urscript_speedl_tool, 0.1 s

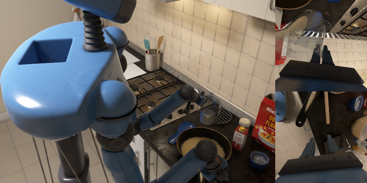R 310 881 686, 38 91 14, 79 -40 47, 42. L 342 843 1189, 54 62 57, -62 -16 77, 12. Base. Camera 1066, -1 55 84, 100 2 0

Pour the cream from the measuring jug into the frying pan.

speedl(in_tool([0.000, 0.000, 0.000, 0.00, 0.00, 0.00]), a=5) # right
rq_move(140) # right
speedl(in_tool([-0.095, 0.045, 0.154, 0.54, 0.27, 0.35]), a=5) # left
rq_move(254) # left
set_base([0.000, 0.000, 0.00])
